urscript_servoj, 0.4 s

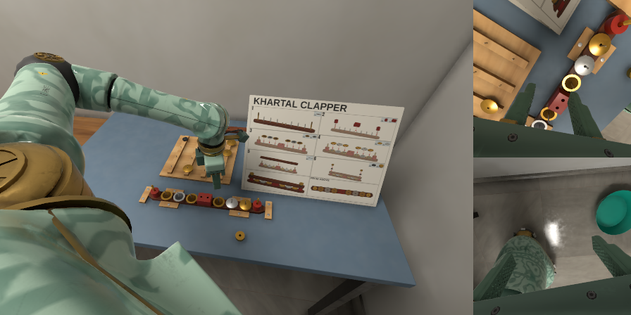R joints 34 -5 116 116 115 121 63, 47 -493 764, -1 0 -100, -72 -69 1, 110. L joints 91 77 -110 119 100 -82 32, 364 370 909, 1 0 -100, -60 -80 -1, 47. Torso joints 362. Base. Head 43 46. Camera 116 55 1400, 51 48 -72, 68 -73 0
servoj([0.5935, -0.0821, 2.0315, 2.0212, 2.0066, 2.1050, 1.0958]) # right
rq_move(0) # right
servoj([1.5860, 1.3392, -1.9120, 2.0822, 1.7368, -1.4345, 0.5582]) # left
rq_move(145) # left
set_torso([0.362])
set_base([0.000, 0.000, 0.0000])
set_head([0.7518, 0.7977])

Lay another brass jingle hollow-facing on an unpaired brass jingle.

servoj([1.5698, 1.4384, -1.8930, 1.9740, 1.7757, -1.4039, 0.6337]) # left
set_head([0.7501, 0.7978])
